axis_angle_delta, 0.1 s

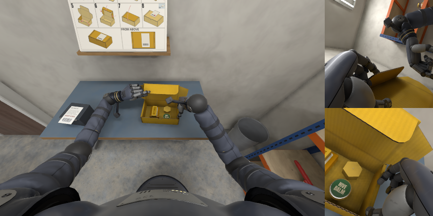R 495 -92 930, 0 15 -99, 100 -7 -1, 30, tips 15 16 124, 15 77 125, 6 44 74, -10 40 66, -21 39 60. L 560 89 1004, 33 -93 -18, 48 33 -81, 31, tips 14 -17 124, 14 -82 126, 6 -43 74, -10 -40 66, -22 -39 60. Base. Head 0 52. Camera 121 1 1434, 62 0 -79, 0 -100 0

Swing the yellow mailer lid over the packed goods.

right position: -0.1 0.0 -1.7; rotation: -0.24 0.97 0.09 1.1; gripper: 3.2; thumb: 0.0 0.2 0.1; index: 0.0 -0.2 0.1; middle: 0.0 0.0 0.0; ring: 0.0 0.0 0.0; little: 0.0 0.0 0.0
left position: 0.3 -0.1 0.1; rotation: 0.44 -0.84 -0.31 0.7; gripper: 2.8; thumb: 0.0 0.0 0.0; index: 0.1 0.6 -0.1; middle: 0.0 0.0 0.0; ring: 0.0 0.0 0.0; little: 0.0 0.0 0.0
base: 0.0 0.0 0.0
head: 0.1 0.0
